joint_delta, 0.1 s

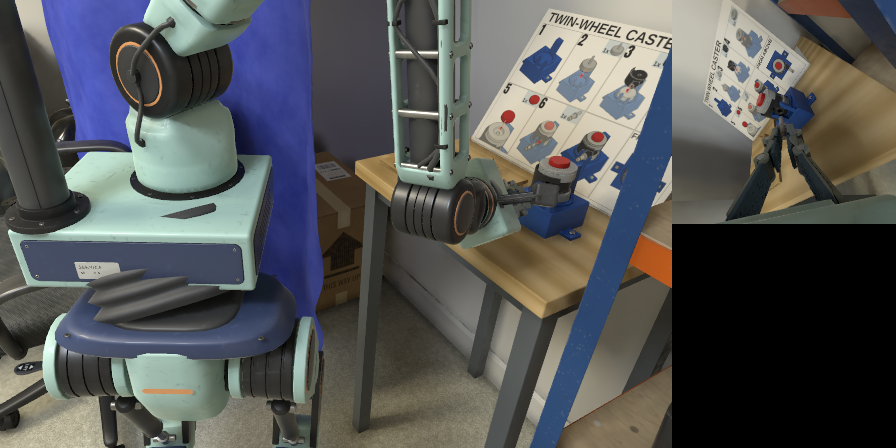R joints 120 40 0 131 95 68 -122, 57 -461 895, 72 -59 -36, -62 -34 -71, 9. Torso joints 311. Base. Camera -595 -193 1250, 85 -1 -52, 0 -100 2

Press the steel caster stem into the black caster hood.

R500500500500500501499491 B500500500
